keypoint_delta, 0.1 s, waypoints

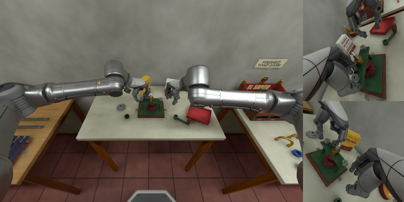R 106 447 441, -1 100 -1, -38 0 93, 34, tips 14 26 134, 25 75 135, 7 76 135, -11 43 71. L -57 470 474, 0 100 0, -79 0 -62, 32, tips 15 -26 134, 26 -74 135, 7 -75 135, -11 -43 71. Base. Head 0 46. Camera 1341, 0 72 69, 100 0 0

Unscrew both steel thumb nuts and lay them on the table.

R463493524488500500514500498t500500500i500501500m500502500r500501499 L500500499504500504496500500t500500500i500500500m500500500r500500500 B500500501 E502500
